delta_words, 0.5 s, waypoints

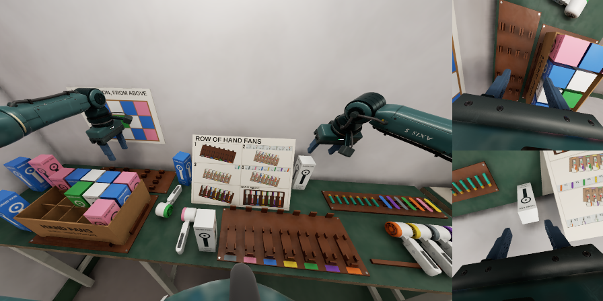R 348 325 448, 3 91 41, -100 0 8, 64. L -427 355 479, 0 100 0, -7 0 -100, 64. Base. Head 5 36. Camera 577, 0 59 81, 100 0 0

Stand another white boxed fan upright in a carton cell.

R up 5 away 55 L tipleft 1
